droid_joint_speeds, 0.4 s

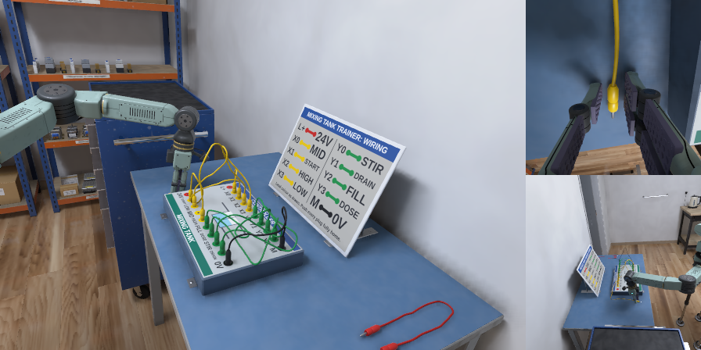R joints -39 103 98 85 72 92 -12, 763 -18 21, -16 5 -99, -52 -85 4, 25. Torso joints 582. Base. Camera 235 -882 560, 67 61 -43, 70 -72 6

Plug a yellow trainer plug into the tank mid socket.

[0.00, 0.00, 0.00, -0.01, 0.00, 0.00, 0.00, 1.00, 0.000, 0.000, 0.000, 0.000]
